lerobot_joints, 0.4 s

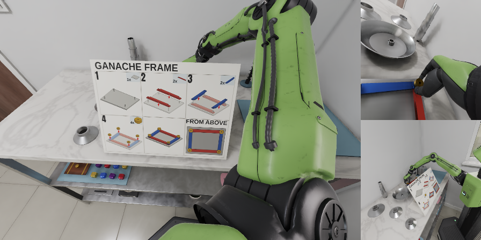R joints -48 133 70 29 125, 595 -476 44, 0 0 -100, 98 18 0, 12, tips 15 28 124, 15 65 125, 7 45 63, -10 43 56. Torso joints 555. Base. Head -38 48. Camera 112 -49 448, 53 -41 -74, -62 -79 0
{"j1.pos": -47.5, "j2.pos": 132.8, "j3.pos": 70.1, "j4.pos": 28.8, "j5.pos": 124.6, "grip.pos": 13, "thumb_x.pos": 15.3, "thumb_y.pos": 28.1, "thumb_z.pos": 124.2, "index_x.pos": 15.4, "index_y.pos": 65.4, "index_z.pos": 125.2, "middle_x.pos": 6.9, "middle_y.pos": 45.0, "middle_z.pos": 62.6, "ring_x.pos": -10.3, "ring_y.pos": 43.3, "ring_z.pos": 55.6, "t1.pos": 554.8, "forward.pos": 0.0, "left.pos": 0.0, "turn_left.pos": 0.0, "pan.pos": -38.0, "tilt.pos": 48.1}

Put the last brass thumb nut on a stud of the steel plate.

{"j1.pos": -47.7, "j2.pos": 132.9, "j3.pos": 70.1, "j4.pos": 28.7, "j5.pos": 124.7, "grip.pos": 12, "thumb_x.pos": 15.3, "thumb_y.pos": 24.1, "thumb_z.pos": 124.2, "index_x.pos": 15.4, "index_y.pos": 69.4, "index_z.pos": 125.2, "middle_x.pos": 6.9, "middle_y.pos": 45.0, "middle_z.pos": 64.6, "ring_x.pos": -10.3, "ring_y.pos": 42.4, "ring_z.pos": 57.6, "t1.pos": 554.8, "forward.pos": 0.0, "left.pos": 0.0, "turn_left.pos": 0.0, "pan.pos": -37.9, "tilt.pos": 48.1}
